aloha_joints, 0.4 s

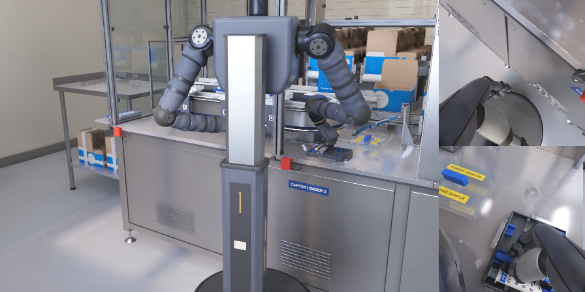R joints 19 28 -48 96 7 -97 158, 478 -222 833, 43 18 -88, -24 -92 -31, 1, tips 15 35 124, 16 58 126, 7 45 63, -10 43 56, -22 42 51. L joints -23 26 -36 112 4 -60 106, 239 81 765, -8 -69 -72, -51 -59 62, 96, tips 15 12 123, 21 -106 124, 4 -106 125, -13 -107 122, -28 -104 102. Torso joints 834. Base. Camera -1548 -453 1416, 90 34 -28, 35 -93 -2
[-0.410, 0.452, -0.632, 1.954, 0.062, -1.045, 1.850, 1.00, 0.015, 0.012, 0.123, 0.021, -0.106, 0.124, 0.004, -0.106, 0.125, -0.013, -0.107, 0.122, -0.028, -0.104, 0.102, 0.329, 0.489, -0.841, 1.679, 0.116, -1.694, 2.766, 0.01, 0.015, 0.035, 0.124, 0.016, 0.058, 0.126, 0.007, 0.045, 0.063, -0.010, 0.043, 0.056, -0.022, 0.042, 0.051, 0.834, 0.000, 0.000, 0.000]

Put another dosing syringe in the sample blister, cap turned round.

[-0.410, 0.452, -0.632, 1.954, 0.062, -1.045, 1.850, 1.00, 0.015, 0.012, 0.123, 0.021, -0.106, 0.124, 0.004, -0.106, 0.125, -0.013, -0.107, 0.122, -0.028, -0.104, 0.102, 0.329, 0.489, -0.841, 1.679, 0.117, -1.695, 2.766, 0.09, 0.015, 0.030, 0.124, 0.015, 0.064, 0.126, 0.007, 0.045, 0.063, -0.010, 0.043, 0.056, -0.021, 0.041, 0.051, 0.834, 0.000, 0.000, 0.000]
